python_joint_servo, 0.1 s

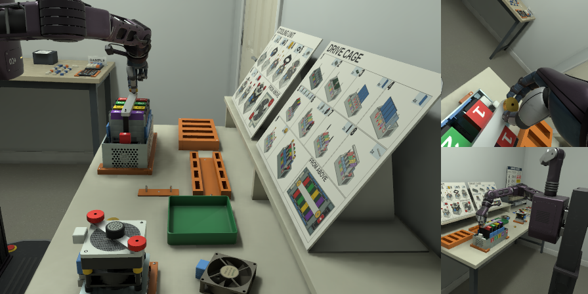R joints 100 31 -104 98 120 -50 -41, 455 19 177, 0 -1 -100, -12 99 -1, 19, tips 12 22 104, 20 54 105, 5 55 105, -8 34 53, -18 33 48. Torso joints 649. Base. Camera 585 -1165 458, 12 92 -37, 99 -11 6
arm.servo_j([1.738, 0.535, -1.818, 1.716, 2.100, -0.873, -0.721])
arm.gripper.move(0.019)
arm.move_thumb(0.012, 0.022, 0.104)
arm.move_index(0.020, 0.054, 0.105)
arm.move_middle(0.005, 0.055, 0.105)
arm.move_ring(-0.008, 0.034, 0.053)
arm.move_little(-0.018, 0.033, 0.048)
torso.move(0.649)
base.move(0.000, 0.000, 0.000)

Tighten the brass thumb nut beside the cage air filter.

arm.servo_j([1.924, 0.541, -2.046, 1.904, 1.804, -0.573, -0.055])
arm.gripper.move(0.004)
arm.move_thumb(0.014, 0.035, 0.100)
arm.move_index(0.019, 0.047, 0.104)
arm.move_middle(0.005, 0.048, 0.102)
arm.move_ring(-0.008, 0.034, 0.051)
arm.move_little(-0.017, 0.034, 0.046)
